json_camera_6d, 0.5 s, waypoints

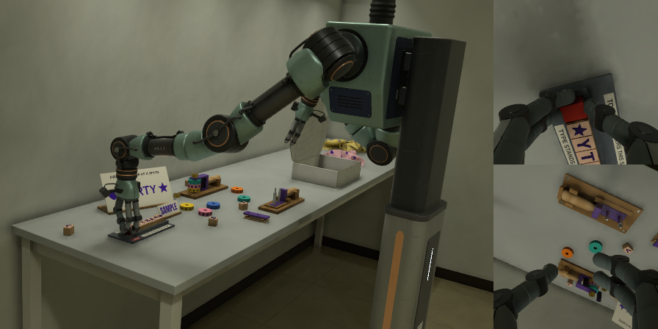R 160 -99 1955, -37 79 49, -16 46 -87, 38, tips 0 -28 146, 12 27 147, -12 27 147. L -350 182 1551, -7 97 21, -67 -20 71, 15, tips 0 17 145, 12 -9 144, -12 -21 147. Base. Camera 1346, 8 -97 -22
{"right": {"position": [0.160, -0.099, 1.955], "rotation": [0.916, 0.400, 0.043, -0.160, 0.460, -0.873], "gripper": 0.038, "thumb": [0.000, -0.028, 0.146], "index": [0.012, 0.027, 0.147], "middle": [-0.012, 0.027, 0.147]}, "left": {"position": [-0.350, 0.182, 1.551], "rotation": [-0.736, 0.095, -0.670, -0.673, -0.203, 0.711], "gripper": 0.015, "thumb": [0.000, 0.017, 0.145], "index": [0.012, -0.009, 0.144], "middle": [-0.012, -0.021, 0.147]}, "base": [0.000, 0.000, 0.000]}

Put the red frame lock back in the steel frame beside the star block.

{"right": {"position": [0.160, -0.099, 1.955], "rotation": [0.916, 0.399, 0.043, -0.160, 0.461, -0.873], "gripper": 0.039, "thumb": [0.000, -0.028, 0.146], "index": [0.012, 0.027, 0.147], "middle": [-0.012, 0.027, 0.147]}, "left": {"position": [-0.350, 0.177, 1.550], "rotation": [-0.736, 0.096, -0.670, -0.673, -0.203, 0.711], "gripper": 0.028, "thumb": [0.000, 0.025, 0.145], "index": [0.012, -0.020, 0.145], "middle": [-0.012, -0.028, 0.147]}, "base": [0.000, 0.000, 0.000]}
